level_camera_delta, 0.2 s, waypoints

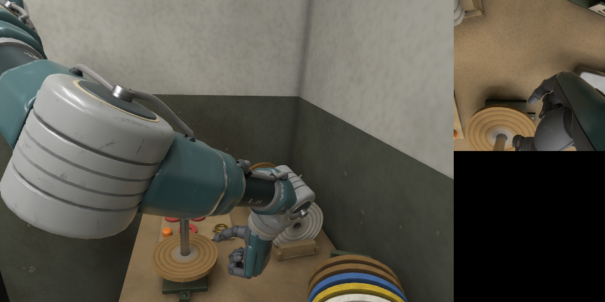R 13 414 492, -73 49 47, 43 87 -23, 32, tips 15 15 124, 15 82 125, 7 44 70, -10 41 62, -22 40 55. Base. Camera 527, 1 36 93, 100 -4 0

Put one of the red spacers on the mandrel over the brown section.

R508500556500458478507t500495500i500503500m500500502r500499503l501499504 B500500500
